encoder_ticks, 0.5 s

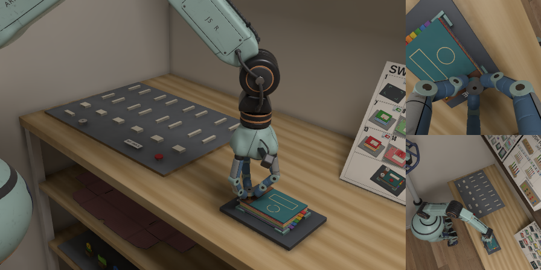R joints 44 42 90 8 43 -165, 377 -395 63, 0 -1 -100, -42 91 -1, 19, tips 0 -16 146, 16 10 146, -16 10 146. Torso joints 272. Base. Camera -264 -878 580, 64 62 -44, 70 -71 2
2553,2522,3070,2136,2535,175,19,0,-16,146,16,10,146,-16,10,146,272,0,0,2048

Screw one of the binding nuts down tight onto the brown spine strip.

2555,2508,3069,2134,2550,177,4,0,-10,143,8,5,143,-9,6,143,272,0,0,2048
